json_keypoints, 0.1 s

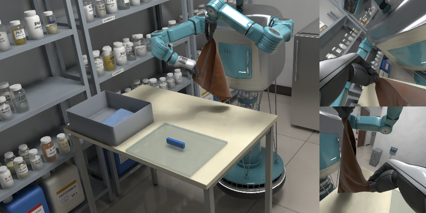R 449 -46 250, -49 5 -87, -10 99 11, 0, tips 12 42 125, 21 48 125, 2 49 125. L 325 -28 408, -4 -15 -99, 66 74 -14, 0, tips 13 -43 124, 22 -50 125, 4 -48 125. Base. Camera 1858 994 953, -66 -61 -44, -63 76 -12
{"right": {"points": [507.2, -51.2, 355.0, 449.9, -55.6, 249.2, 447.8, -35.8, 251.3], "thumb": [12.1, 42.3, 124.6], "index": [21.3, 48.2, 125.0], "middle": [1.7, 49.3, 125.1]}, "left": {"points": [330.4, -9.3, 526.6, 331.7, -20.2, 406.6, 318.5, -34.9, 409.5], "thumb": [12.9, -43.4, 124.2], "index": [21.6, -49.6, 125.5], "middle": [3.8, -48.3, 125.1]}, "base": [0.0, 0.0, 0.000]}

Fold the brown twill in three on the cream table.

{"right": {"points": [509.4, -49.3, 368.3, 462.1, -52.9, 257.6, 460.2, -33.1, 259.6], "thumb": [18.4, 73.7, 109.0], "index": [18.6, 28.3, 114.7], "middle": [4.7, 39.7, 119.5]}, "left": {"points": [326.1, -8.0, 523.7, 330.4, -18.2, 403.8, 318.2, -33.8, 406.3], "thumb": [18.5, -72.9, 109.7], "index": [18.6, -28.7, 115.1], "middle": [4.9, -39.0, 119.7]}, "base": [0.0, 0.2, 0.000]}
